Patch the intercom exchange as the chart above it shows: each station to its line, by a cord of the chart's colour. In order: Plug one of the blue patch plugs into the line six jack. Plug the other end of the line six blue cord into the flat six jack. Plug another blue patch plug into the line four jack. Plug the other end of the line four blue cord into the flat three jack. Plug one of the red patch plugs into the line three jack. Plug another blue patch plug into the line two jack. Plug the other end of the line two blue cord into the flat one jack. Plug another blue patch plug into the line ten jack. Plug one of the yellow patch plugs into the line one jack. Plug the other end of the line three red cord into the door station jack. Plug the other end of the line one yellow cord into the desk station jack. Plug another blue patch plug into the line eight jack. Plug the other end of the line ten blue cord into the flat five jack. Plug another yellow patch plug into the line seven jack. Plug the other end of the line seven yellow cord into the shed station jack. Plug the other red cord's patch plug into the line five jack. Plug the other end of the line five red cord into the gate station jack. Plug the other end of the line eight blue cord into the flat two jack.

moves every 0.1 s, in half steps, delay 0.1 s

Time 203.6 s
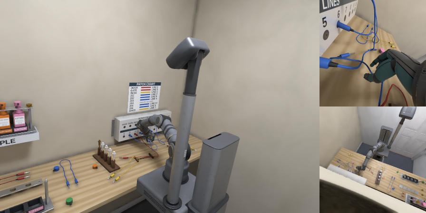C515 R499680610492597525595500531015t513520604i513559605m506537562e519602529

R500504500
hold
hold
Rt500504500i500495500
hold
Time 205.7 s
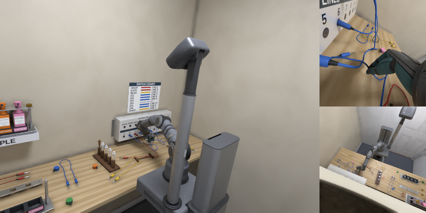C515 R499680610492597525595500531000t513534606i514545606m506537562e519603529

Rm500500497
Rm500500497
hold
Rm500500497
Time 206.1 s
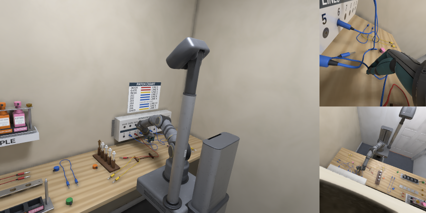C515 R499680610492597525595500531000t512534606i514544606m506537558e519603529

R500496500
R500492500m500500498
R501480499m500500498
R503470500m500500498
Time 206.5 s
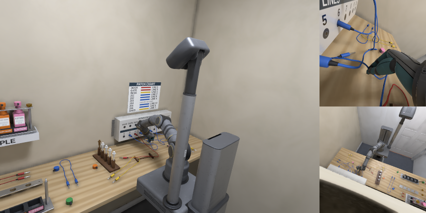C515 R499680610492597525595500531000t512535606i514544606m506537555e519603529

R504456499503500500500
R506442497504500499500m500501499
R507424496508500497500m500501499
R510410493510502496500
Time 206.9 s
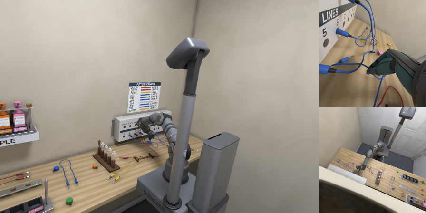C515 R499673610492596526595499531000t512535606i514544606m506538553e520599528

R513400493514502494500
R516396493514502494500
R518394490516502493500
R521394487516502493500
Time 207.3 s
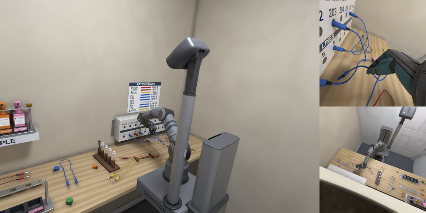C515 R501658609495594533595494530000t512535606i514544606m506538553e522589524

R524396484517502494500
R528398483517500494500
R532400479517500494500
R538402476517500494500
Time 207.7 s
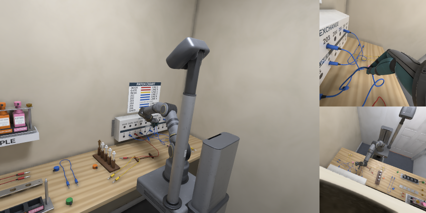C515 R505642607498591541595489529000t512535606i514544606m506538553e524579518

R541408473517498494500
R542418472517498497500
R541432470514498497500
R539448472511498497500
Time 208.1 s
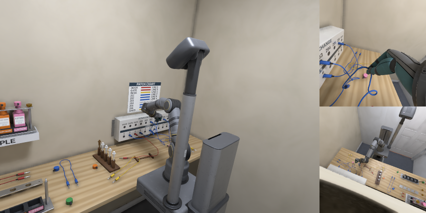C515 R511628603500587550594484529000t512535606i514544606m506538553e528569510

R534464477
R527476481504498499500
R518488487
hold
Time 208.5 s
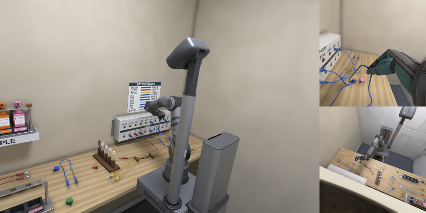C515 R516622599500585553594481529000t512535606i514544606m506538553e532564503

hold
hold
hold
hold
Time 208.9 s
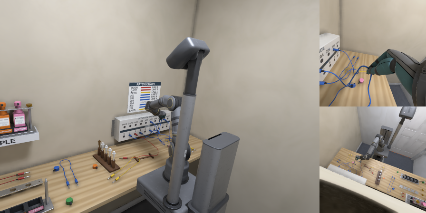C515 R517622599500584553594481529000t512535606i514544606m506538553e532563501

hold
hold
hold
hold
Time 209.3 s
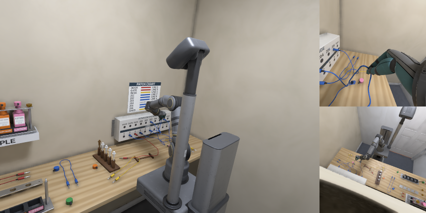C515 R517622599500585553594481529000t512535606i514544606m506538553e532563501

hold
hold
hold
R501498501
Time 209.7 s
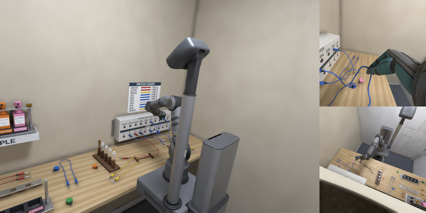C515 R517622599500585553594481529000t512535606i514544606m506538553e532563501

hold
hold
hold
hold
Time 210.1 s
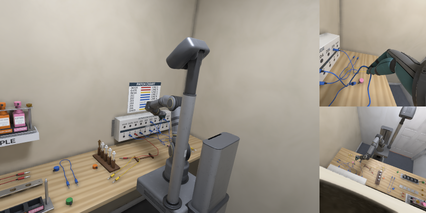C515 R517622599500585553594481529000t512535606i514544606m506538553e532563501

hold
hold
hold
hold
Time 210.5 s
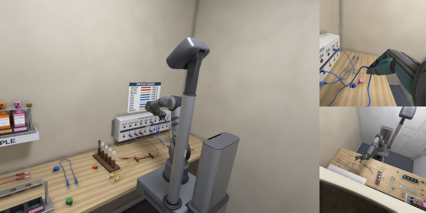C515 R517622599500585553594481529000t512535606i514544606m506538553e532563501

hold
hold
hold
hold
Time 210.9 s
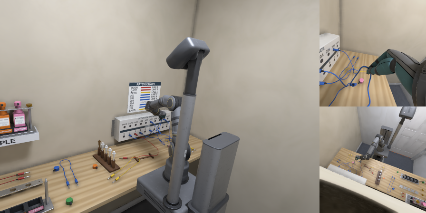C515 R517622599500585553594481529000t512535606i514544606m506538553e532563501

hold
hold
hold
hold
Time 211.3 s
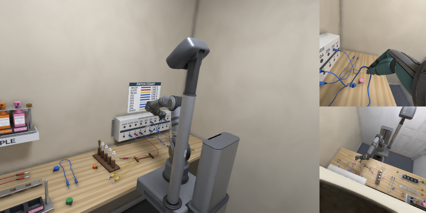C515 R517622599500585553594481529000t512535606i514544606m506538553e532563501

hold
hold
hold
hold
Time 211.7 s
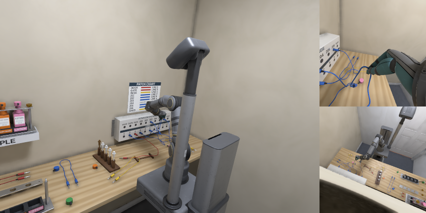C515 R517622599500585553594481529000t512535606i514544606m506538553e532563501

hold
hold
hold
hold
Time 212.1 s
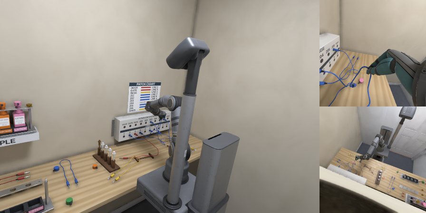C515 R517622599500585553594481529000t512535606i514544606m506538553e532563501

hold
hold
hold
hold
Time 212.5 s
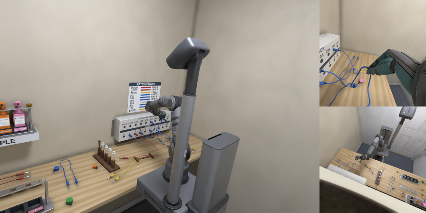C515 R517622599500585553594481529000t512535606i514544606m506538553e532563501

hold
hold
hold
hold
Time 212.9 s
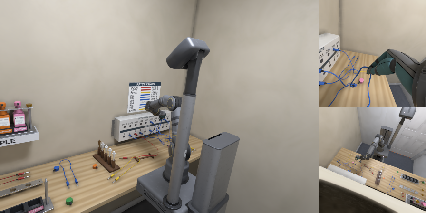C515 R517622599500585553594481529000t512535606i514544606m506538553e532563501

hold
hold
hold
hold
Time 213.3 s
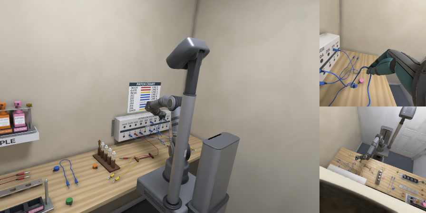C515 R517622599500585553594481529000t512535606i514544606m506538553e532563501

hold
hold
hold
hold
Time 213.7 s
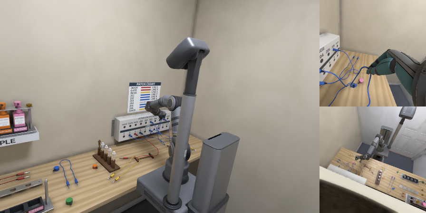C515 R517622599500585553594481529000t512535606i514544606m506538553e532563501

hold
hold
R500510500
R500522500
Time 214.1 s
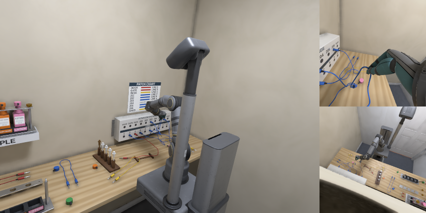C515 R517622599500585553594481529000t512535606i514544606m506538553e532563501

R504540496497494500500
R510556493494490503500
R517572486492482506500
R523586480490478510500
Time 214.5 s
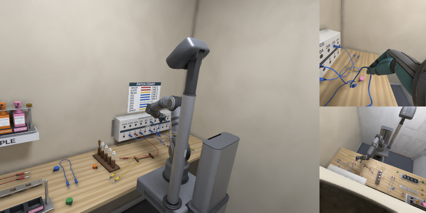C515 R518628598498585552593482532000t512535606i514544606m506538553e532563502

R528592474489476514500
R532594467489476517500
R538592462486478520500
R541590456485480518500
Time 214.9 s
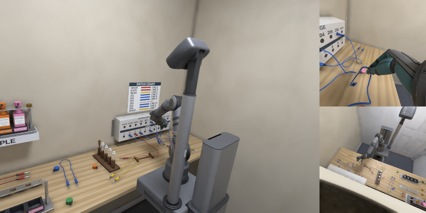C515 R521642594486587547589491544000t512535606i514544606m506538553e535562500

R541588453483486514500
R541586450483490509500
R541582447483496503500
R542582446482498496500
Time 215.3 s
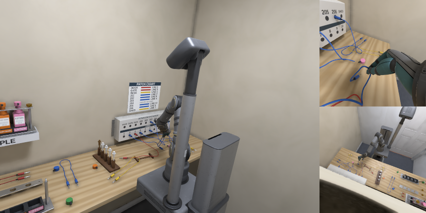C515 R527656586476590538586501552000t512535606i514544606m506538553e538561500

R544580445482500490500
R542578446482502485500
R539572449483502483500
R537566452484502485500
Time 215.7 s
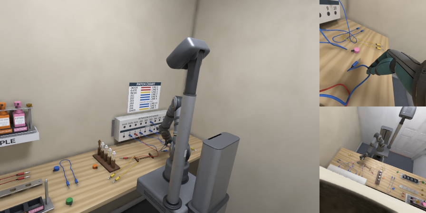C515 R534668578481594529586502551000t512535606i514544606m506538553e538563502

R532556456487502490500
R528546463490502493500
R522534469
R517524477
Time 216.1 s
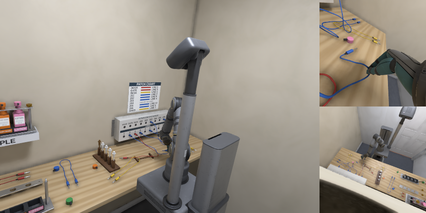C515 R539677571486596523586500550000t512535606i514544606m506538553e538565506

hold
hold
R501502499
hold
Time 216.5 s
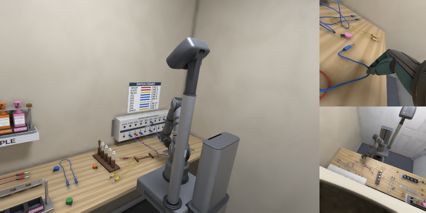C515 R541679568487597522587500550000t512535606i514544606m506538553e538566507

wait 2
Rt501513495i502488495m500499502
Rt501497498i500503499m500498506
Rt501486499i499513500m500500506
Rt501484499i499516500m500500507
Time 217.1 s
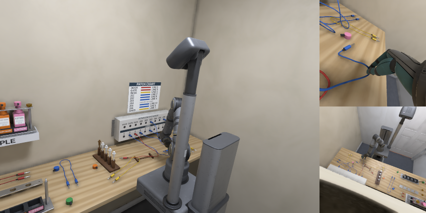C515 R541679568487597522587500550000t512535605i514544605m506537555e538566507

Rt500486500i499513500
Rt500494500i500505500
Rt500499500
hold
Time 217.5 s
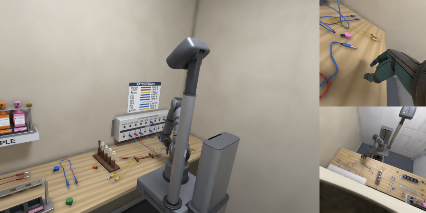C515 R541679568487597522587500550016t513519604i513559605m506537562e538566507

hold
hold
R500480500
R500458500501498501500
R501432501501486504500
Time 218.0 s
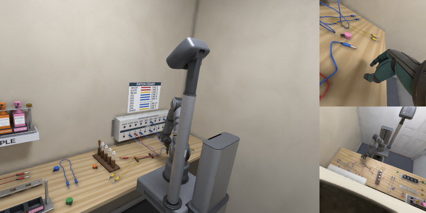C515 R541679568487597522587500550016t513520604i513559606m506537562e538566507

R503418500501468507500
R504416501501450510500
R503420503501434510500
R503428503501426507500
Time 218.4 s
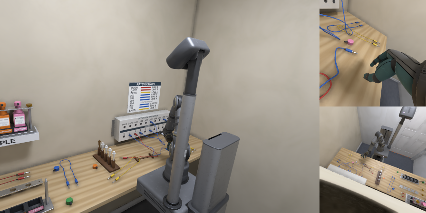C515 R541668568481596521579502561016t513520604i513559606m506537562e540559496

R503434503500420503500
R501438501500418497500
R501442501501418493500
R499444501503420492500
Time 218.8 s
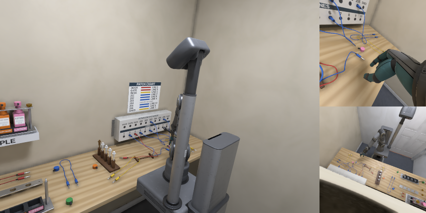C515 R541657569472595512549504587016t513520604i513559606m506537562e543556485

R500444503503420489500
R497444503504424487500
R499448501506432486500
R499452501506442486500
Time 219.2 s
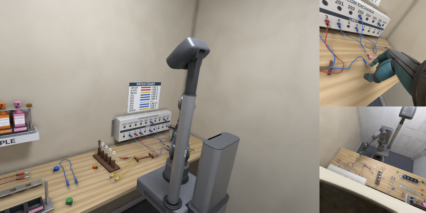C515 R541648569475597502508500600016t513520604i513559606m506537562e544555481

R499458501506452489500
R499464501504464490500
R499472501504474493500
R499482501501484496500
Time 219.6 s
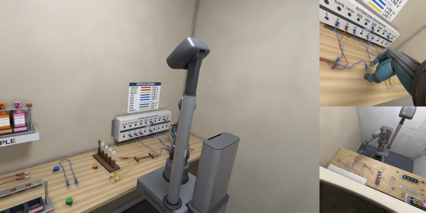C515 R541642568482598498479498598016t513520604i513559606m506537562e545555480

hold
hold
hold
hold
